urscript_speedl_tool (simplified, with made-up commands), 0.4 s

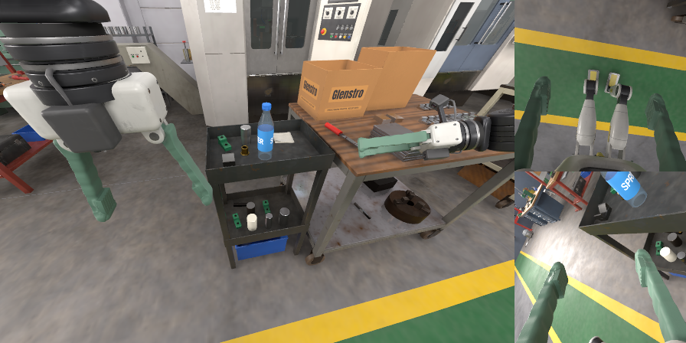R 288 253 390, -85 40 34, 52 61 59, 90. L -146 197 164, 0 100 0, 98 0 20, 124. Camera 1327, 0 65 76, 100 0 0

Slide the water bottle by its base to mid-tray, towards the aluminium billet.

right: speedl(in_tool([0.029, 0.029, 0.050, 0.18, 0.10, -0.11]), a=5)
right: rq_move(70)
left: speedl(in_tool([0.000, 0.000, 0.000, 0.00, 0.00, 0.00]), a=5)
left: rq_move(0)
